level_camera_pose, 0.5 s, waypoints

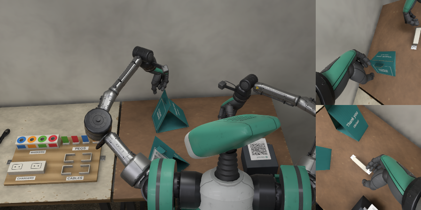R 203 1161 1065, -21 76 -61, -30 55 78, 36, tips 15 22 124, 21 72 125, 4 73 125, -12 73 122, -27 75 109. L -67 1054 1196, -17 97 -15, -65 -23 -73, 26, tips 15 -26 124, 21 -68 125, 4 -68 125, -12 -69 122, -27 -72 109. Base. Camera 1247, -5 69 72, 100 7 0
R551790516479576439470555578036t500500500i500500500m500500500r500500500l500500500 L483764549483597485435477427026t500500500i500500500m500500500r500500500l500500500 B500500500

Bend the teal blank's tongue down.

R579790509493545411499589545037r500501500 L496767547458590507411460478029t499502500i500499500m500499500
